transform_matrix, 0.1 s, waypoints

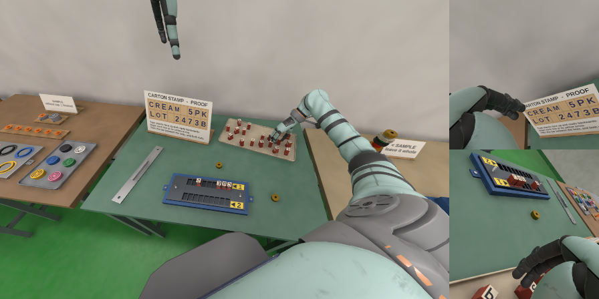R 429 -450 78, 0 0 -100, 13 99 0, 26, tips 13 20 104, 20 59 105, 6 59 105. L 462 -73 471, 0 0 -100, -100 0 0, 81, tips 13 10 103, 20 -89 104, 5 -89 105. Base. Head -23 47. Camera 104 -34 570, 58 -26 -77, -39 -92 3
right matrix: -0.992 0.129 -0.002 0.429 0.129 0.992 -0.002 -0.450 0.001 -0.002 -1.000 0.078; gripper: 0.026; thumb: 0.013 0.020 0.104; index: 0.020 0.059 0.105; middle: 0.006 0.059 0.105
left matrix: 0.001 -1.000 0.004 0.462 -1.000 -0.001 0.001 -0.073 -0.001 -0.004 -1.000 0.471; gripper: 0.081; thumb: 0.013 0.010 0.103; index: 0.020 -0.089 0.104; middle: 0.005 -0.089 0.105
base: 0.000 0.000 0.000
head: -0.399 0.816

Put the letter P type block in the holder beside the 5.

right matrix: -0.992 0.127 -0.006 0.420 0.127 0.992 0.002 -0.446 0.007 0.001 -1.000 0.048; gripper: 0.027
left matrix: 0.001 -1.000 0.000 0.462 -1.000 -0.001 0.001 -0.073 -0.001 0.000 -1.000 0.471; middle: 0.005 -0.090 0.105
base: 0.000 -0.001 0.001
